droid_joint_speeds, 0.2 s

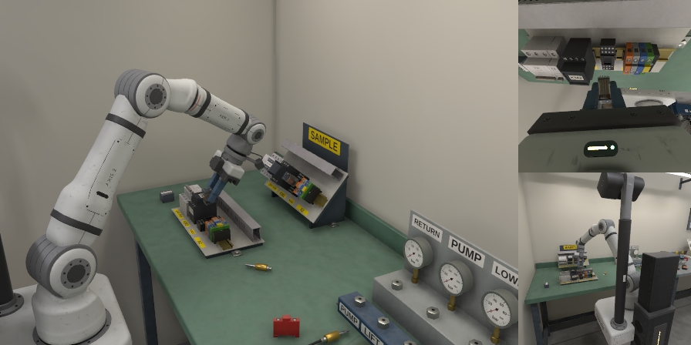R joints -21 31 90 18 87 13, 483 236 998, -52 13 -85, 0 -99 -15, 20. Torso joints 452. Base. Camera 24 -1026 1595, 41 84 -37, 90 -44 -1

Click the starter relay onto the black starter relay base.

[0.01, 0.08, 0.07, 0.00, -0.15, -0.05, 0.92, 0.000, 0.000, 0.000, 0.00]
